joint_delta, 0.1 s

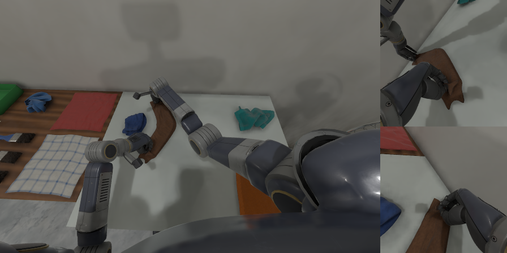R joints -19 53 0 38 -9 -53 15, 692 -2 821, 2 0 -100, 99 13 2, 0, tips 17 51 119, 25 57 125, 4 54 123, -13 51 122, -28 52 110. L joints 74 11 -87 109 30 -76 -29, 412 92 822, 1 -1 -100, -69 72 -2, 0, tips 15 -45 121, 21 -57 125, 4 -55 125, -13 -50 122, -28 -53 109. Torso joints 584. Base. Head -17 57. Camera 101 -20 1432, 52 -16 -84, -29 -96 0

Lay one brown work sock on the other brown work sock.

R499501500494499505502500t502517490i495483493m501494497r500500500l500500500 L514500485498500504499500t504476488i498518492m501507496r500500500l500499500 B500500500
